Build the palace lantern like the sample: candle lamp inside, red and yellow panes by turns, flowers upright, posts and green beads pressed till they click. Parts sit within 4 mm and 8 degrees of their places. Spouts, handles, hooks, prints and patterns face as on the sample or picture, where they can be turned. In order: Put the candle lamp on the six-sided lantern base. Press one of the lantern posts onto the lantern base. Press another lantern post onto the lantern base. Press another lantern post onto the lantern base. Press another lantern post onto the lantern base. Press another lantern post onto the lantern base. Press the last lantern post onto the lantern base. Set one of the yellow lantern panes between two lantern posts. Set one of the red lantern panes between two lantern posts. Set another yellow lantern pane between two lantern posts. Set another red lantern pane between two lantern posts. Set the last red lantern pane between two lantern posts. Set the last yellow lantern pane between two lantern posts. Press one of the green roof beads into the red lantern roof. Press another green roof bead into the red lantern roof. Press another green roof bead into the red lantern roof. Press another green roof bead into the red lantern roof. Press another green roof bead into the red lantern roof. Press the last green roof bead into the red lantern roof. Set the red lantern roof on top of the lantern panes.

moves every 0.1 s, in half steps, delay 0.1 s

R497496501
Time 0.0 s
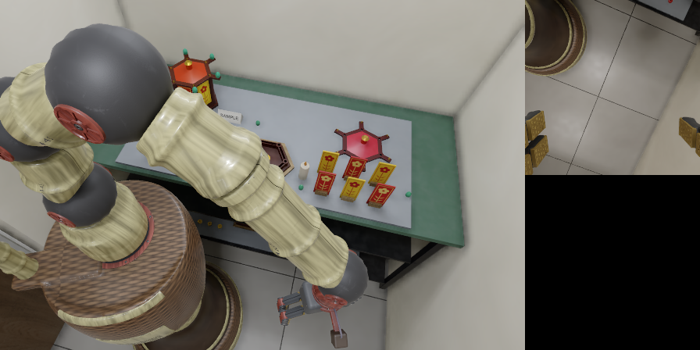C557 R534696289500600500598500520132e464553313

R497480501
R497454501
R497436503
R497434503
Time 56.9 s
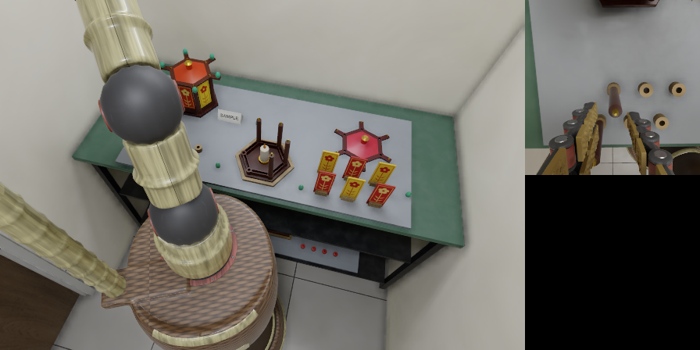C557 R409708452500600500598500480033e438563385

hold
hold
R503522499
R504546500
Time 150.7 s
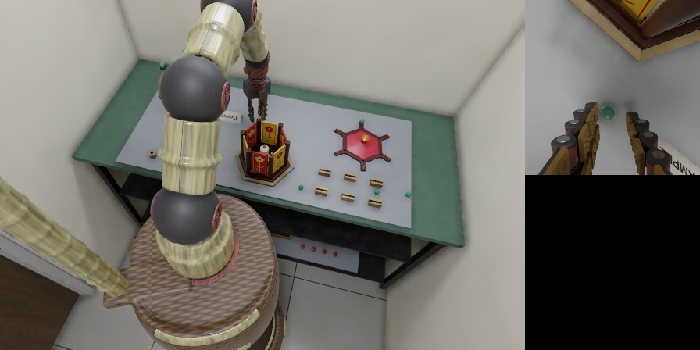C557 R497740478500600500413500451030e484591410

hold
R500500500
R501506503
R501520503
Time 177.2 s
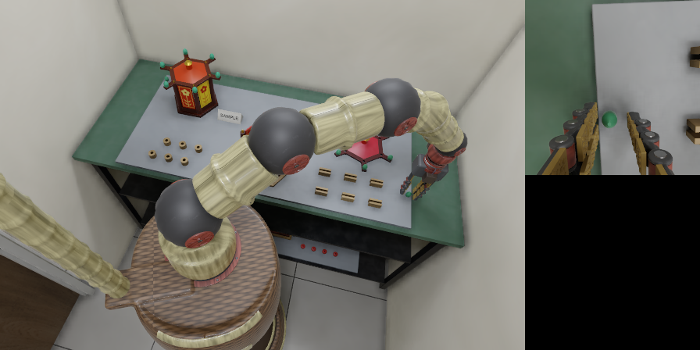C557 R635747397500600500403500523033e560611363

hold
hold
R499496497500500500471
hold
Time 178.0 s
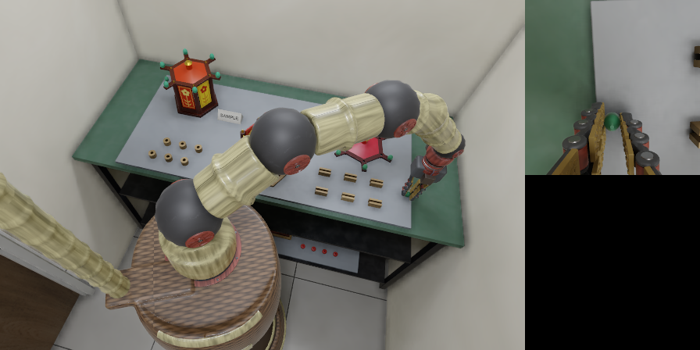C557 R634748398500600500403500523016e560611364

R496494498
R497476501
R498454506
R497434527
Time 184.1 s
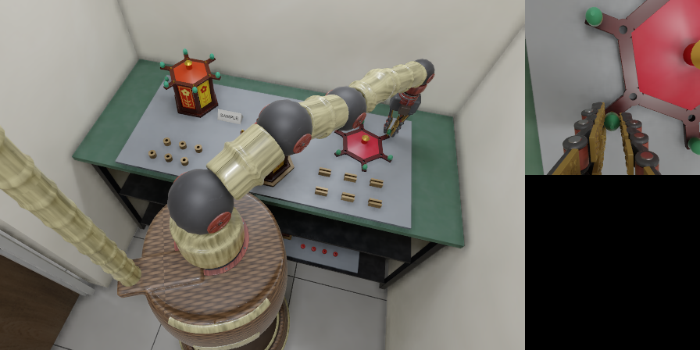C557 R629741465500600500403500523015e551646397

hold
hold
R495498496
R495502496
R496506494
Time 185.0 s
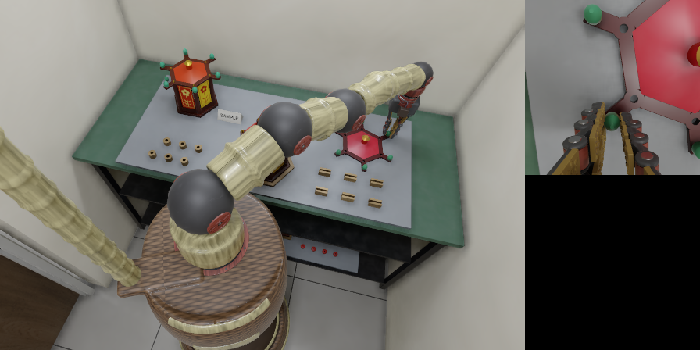C557 R629745465500600500403500523015e552649397

R496506494
R494506493
R492508492
R492510492
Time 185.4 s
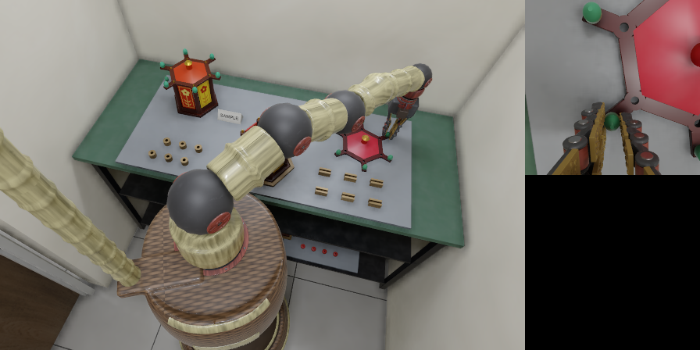C557 R629746465500600500403500523015e552650397

hold
R495496496500500500500
hold
hold
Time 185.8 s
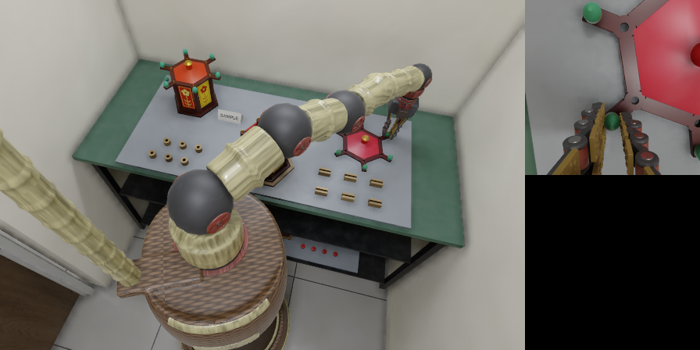C557 R629746465500600500403500523015e552649397

hold
hold
hold
R495496496500500500514
hold
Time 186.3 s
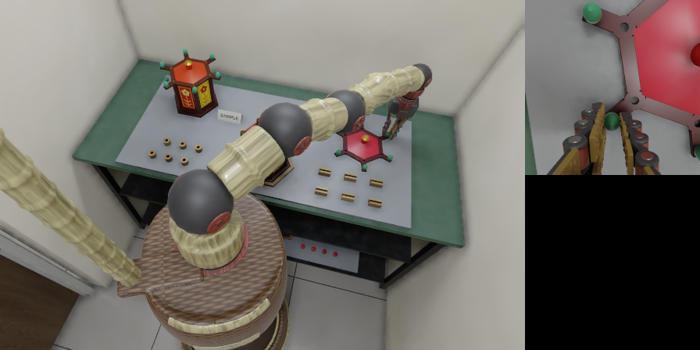C557 R629746465500600500403500523015e552649397

hold
hold
hold
hold
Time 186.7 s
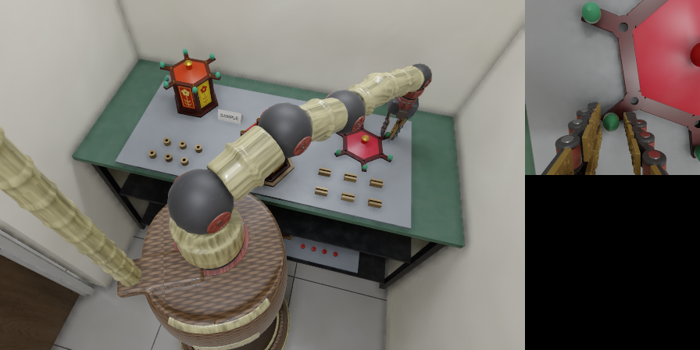C557 R628746465500600500403500523030e552649397

hold
R496494494
R495474496
R493438497500496500500
R477414503500492500503
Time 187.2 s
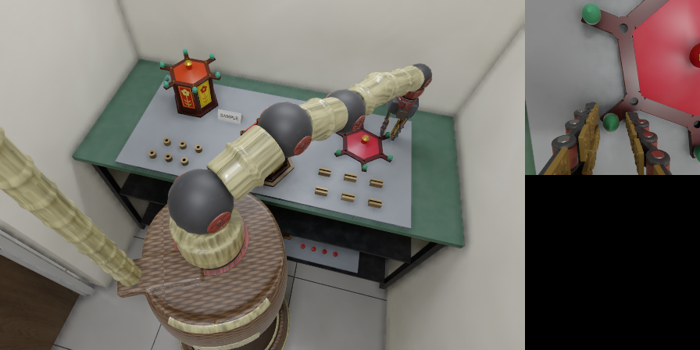C557 R628743465500600500403500522030e551644397

R446418510500486500500
R418436520500482500500
R401456528500480500500
R395470532499480502500
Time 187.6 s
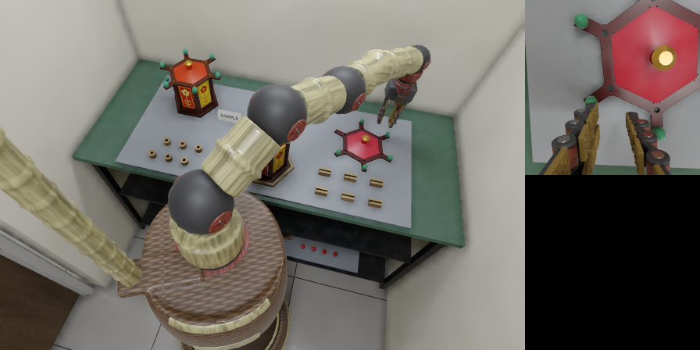C557 R616728469501600500401501511032e542625398

R395474532499480502500
R395472532499480502500
R394472531499480502500
R394472531499480502500
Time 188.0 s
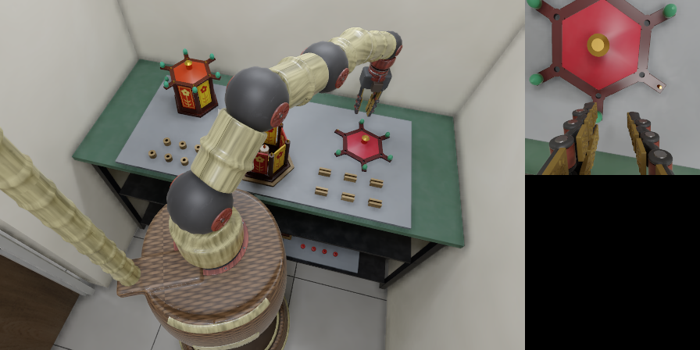C557 R593723477500600500400500496033e529613400

R394472531500480500500
R395472532500480500500
R395472532501480503500
R395474534501480503500
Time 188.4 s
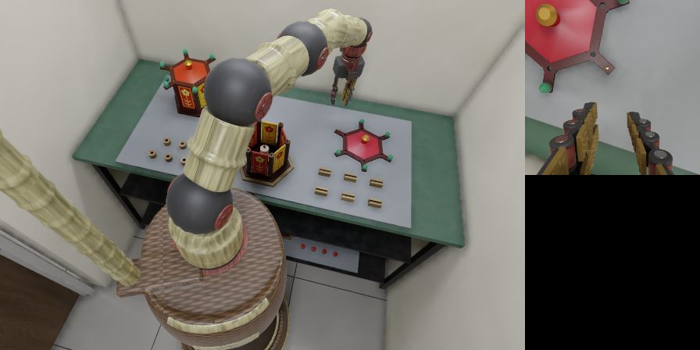C557 R567717485501600500402501479033e517605402

R395472532499480502500
R394472531499480502500
R395472532499480502500
R395472532500480500500
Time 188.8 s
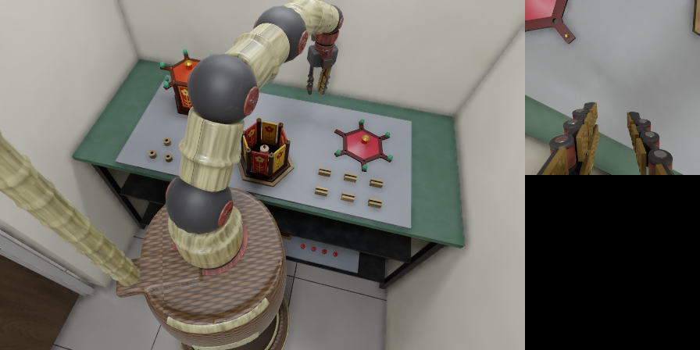C557 R547713492500600500406500466033e505599405

R395472534502482501500
R395472534501482503500
R395474532499480502500
R395474532500480500500
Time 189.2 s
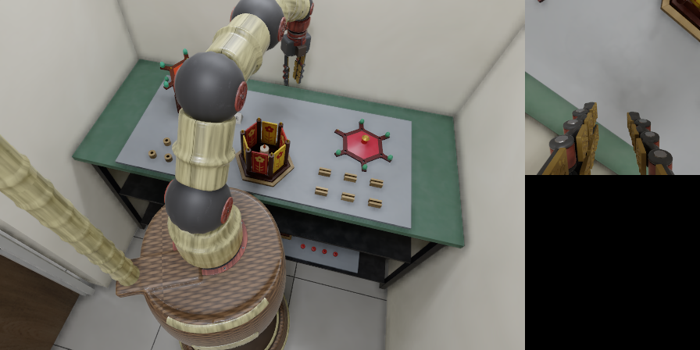C557 R525707500500600500412500453033e494596408

R394474531500480500500
R394472531499480502500
R395472532501480503500
R395474532501480503500
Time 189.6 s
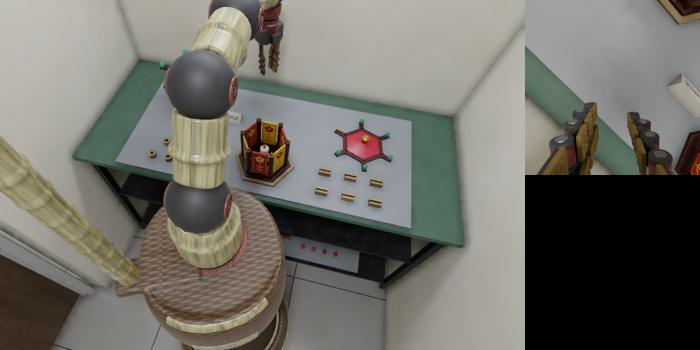C557 R501702508501600500420500440033e484595411

R395472532502480501500
R395474532500480500500
R394472531500480500500
R395474532499480502500
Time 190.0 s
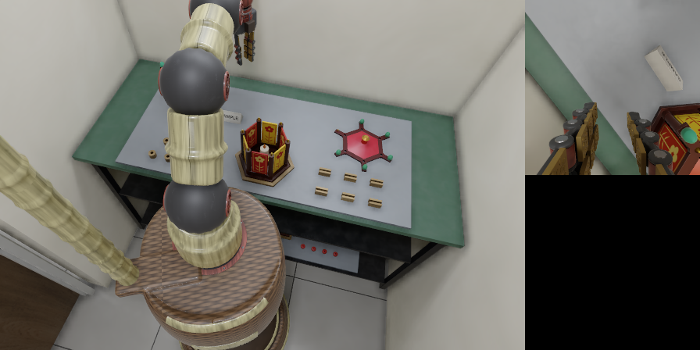C557 R479697516501600500430500428033e473596416

R395474532501480503500
R395474532502480501500
R395472532502480501500
R401474530500482500500
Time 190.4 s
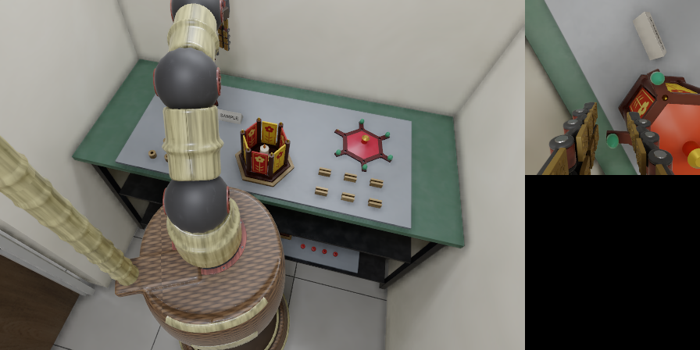C557 R456692524501600500442500418033e462600421

R410476527499484502500
R433482520501486503500
R469490506
hold
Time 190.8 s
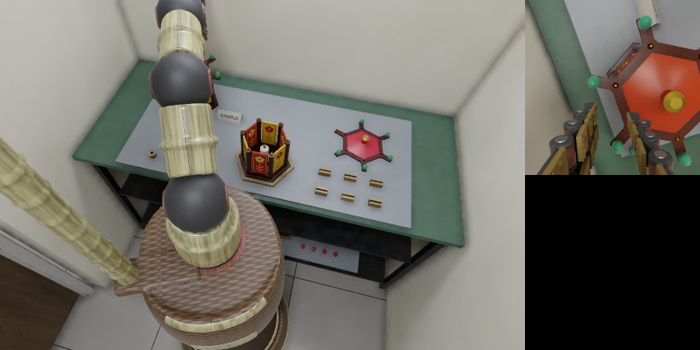C557 R438689530501600500452500412033e455606425

R504494495
hold
hold
hold
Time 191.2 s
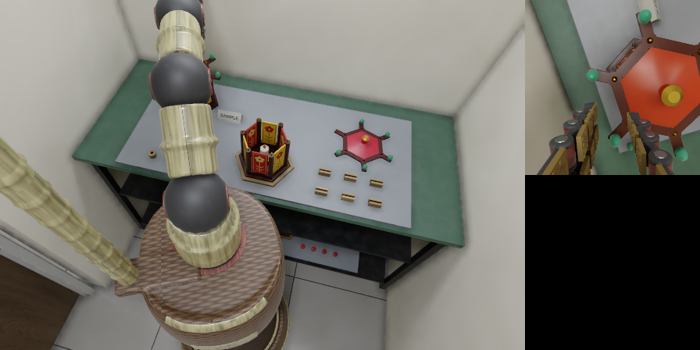C557 R438688529500600500452500412033e455606425

hold
R507498494
R509498495
hold
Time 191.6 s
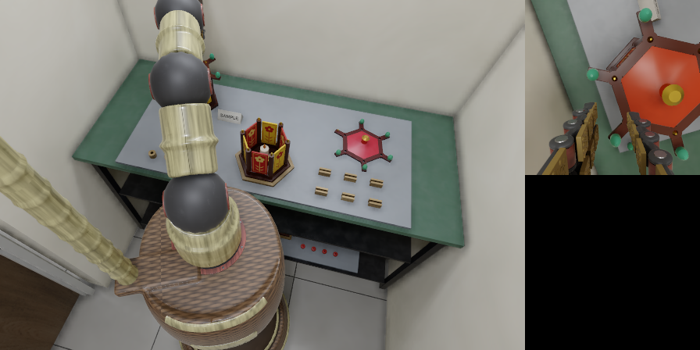C557 R438689529500600500452500412033e455605425

hold
hold
hold
B502505500
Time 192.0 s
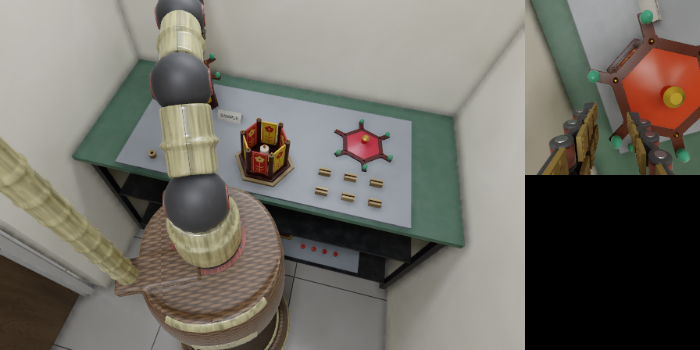C557 R439689530500600500452500412033e455606425

B507517500
B514530500
B519541500
B522549501
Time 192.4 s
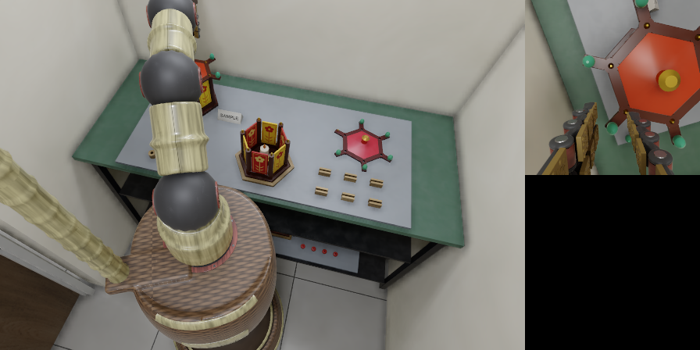C557 R427688532499600500452500412033e443606429

B524554501
B524553500
B522549500
B518541500
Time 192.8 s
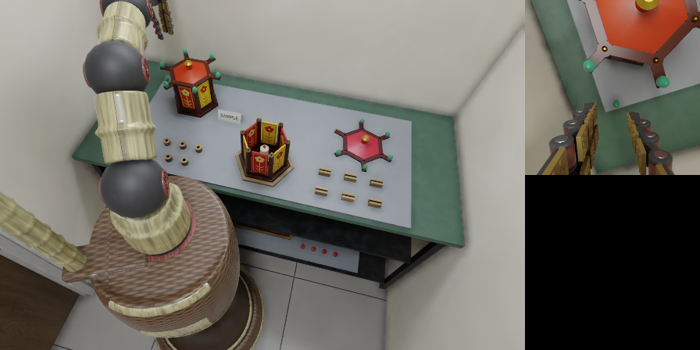C557 R401689538500600500452500412033e419605434

B513531500
B508518501
hold
hold
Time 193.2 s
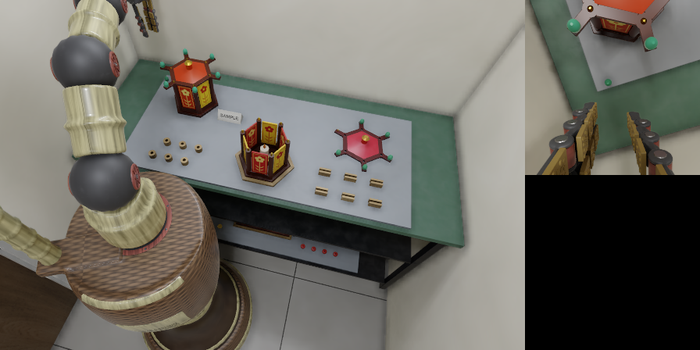C557 R392689540500600500452500412033e410605436

hold
hold
R493500497
hold
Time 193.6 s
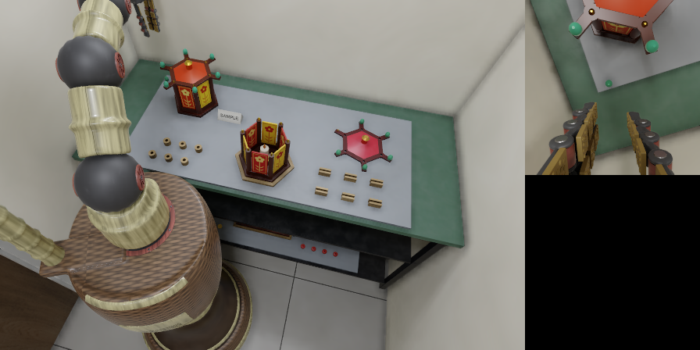C557 R392689540500600500452500412033e409606436

hold
hold
hold
R505528498
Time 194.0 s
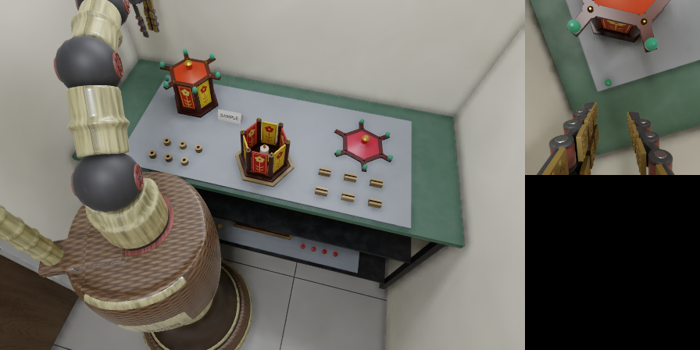C557 R392689540500600500452500412033e409605436

R506562500
R506590500
R508598501
R509602499
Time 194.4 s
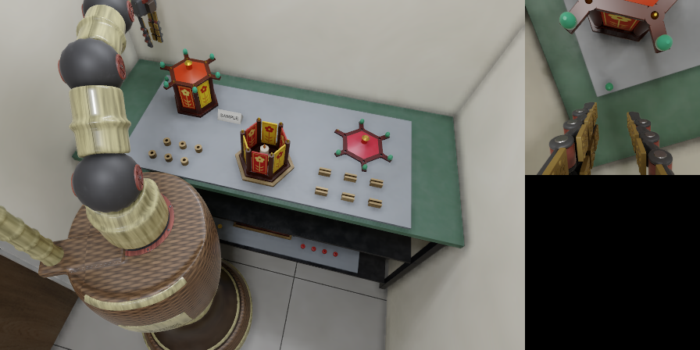C557 R394710541500600499452500412033e409615438

R509602499
R507600499
R505600498
R503588497
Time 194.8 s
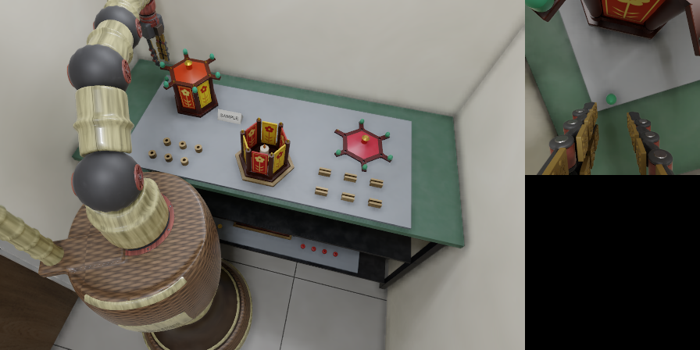C557 R394729541500600499452499412033e410628441

R503572497
R503538497
hold
hold
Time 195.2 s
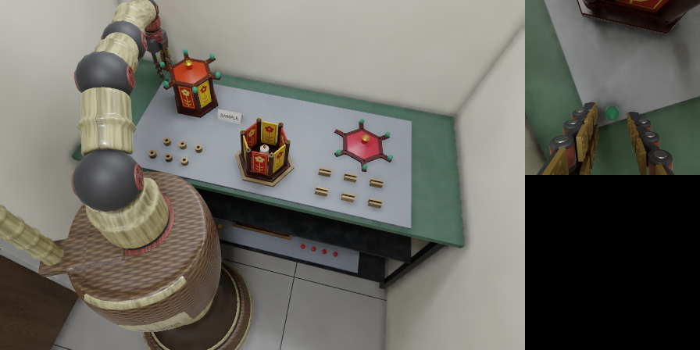C557 R395740542500600500452500412033e410635442

hold
hold
hold
R500520494
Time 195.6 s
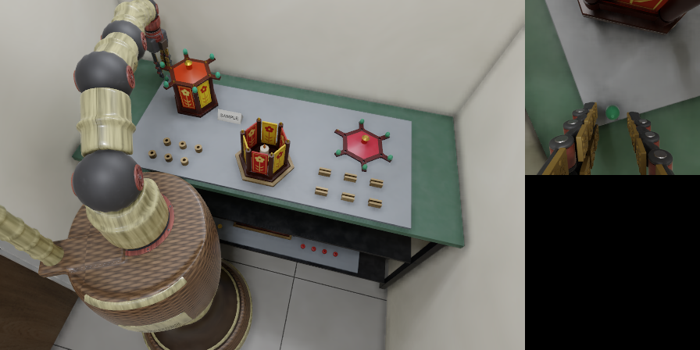C557 R395740542500600500452500412033e410635442

R498542490500500500496
R498540488e495544511
R500518494e496528509
R502502496
